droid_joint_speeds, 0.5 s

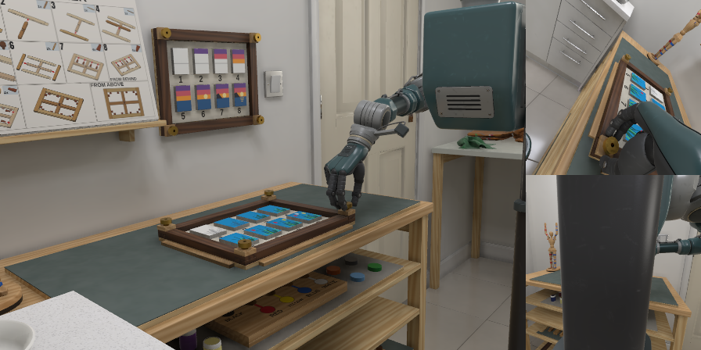R joints 71 36 -100 130 52 -49 20, 310 72 66, 1 0 -100, 13 99 0, 28, tips 15 25 125, 24 68 125, 6 68 125, -10 40 60, -22 40 54. Torso joints 700. Base. Camera -330 1006 357, 69 -70 -19, -72 -69 -4

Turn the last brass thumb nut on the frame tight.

[0.26, -0.27, -0.10, -0.52, 1.65, -0.16, -2.39, 0.70, 0.000, 0.000, 0.000, 0.000, 0.000, 0.000, 0.000, 0.000, 0.000, 0.000, 0.000, 0.011, 0.002, -0.002, 0.008, -0.001, 0.000, 0.000, 0.000]
